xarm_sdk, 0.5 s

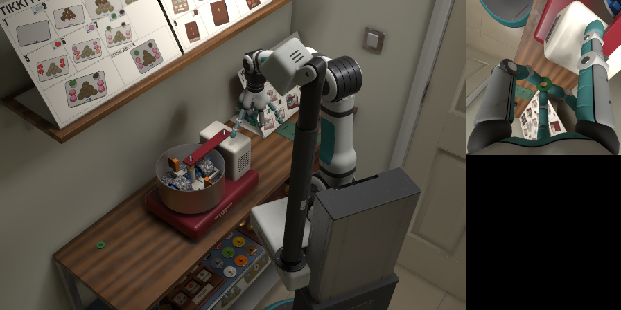R 481 66 1114, 0 0 -100, 100 5 0, 21, tips 0 -19 132, 95 -31 143, 11 15 132, -11 15 132, -89 -29 145. Base. Camera -832 675 2286, 68 -28 -68, -37 -93 0
arm.set_servo_cartesian([480.6, 66.1, 1113.8, 179.9, -0.1, 92.8])
arm.set_gripper_position(114)
arm.move_thumb(0.0, -18.7, 132.4)
arm.move_index(95.2, -30.8, 143.1)
arm.move_middle(11.3, 15.3, 132.3)
arm.move_ring(-10.5, 14.6, 132.3)
arm.move_little(-89.5, -29.0, 145.2)
base.move(0.0, 0.0, 0.0)

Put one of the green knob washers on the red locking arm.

arm.set_servo_cartesian([498.6, 156.1, 1114.4, 179.9, -0.5, 89.4])
arm.set_gripper_position(33)
arm.move_thumb(0.0, -15.7, 130.4)
arm.move_index(100.6, -32.7, 139.7)
arm.move_middle(9.4, 14.2, 131.2)
arm.move_ring(-9.1, 11.6, 130.2)
arm.move_little(-90.5, -29.0, 144.2)
